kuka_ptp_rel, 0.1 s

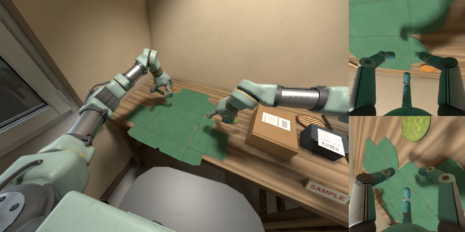R joints 102 29 -104 111 -135 78 67, 568 -65 93, 50 16 -85, -87 4 -50, 59, tips 0 -38 146, 33 18 147, -32 18 147. L joints 77 31 -55 63 -142 104 98, 699 241 90, 33 -23 -91, -21 93 -31, 59, tips 0 37 146, 32 -19 146, -33 -19 146. Torso joints 257. Base. Camera 105 24 496, 68 20 -70, 29 -96 0

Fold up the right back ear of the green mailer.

R: PTP_REL {A1 -1.44, A2 -0.11, A3 -0.37, A4 -0.48, A5 -1.39, A6 -0.67, A7 0.52}
R: GRIP(58.9)
L: PTP_REL {A1 -1.28, A2 -0.03, A3 0.24, A4 0.08, A5 -0.19, A6 -1.41, A7 0.60}
L: GRIP(59.3)
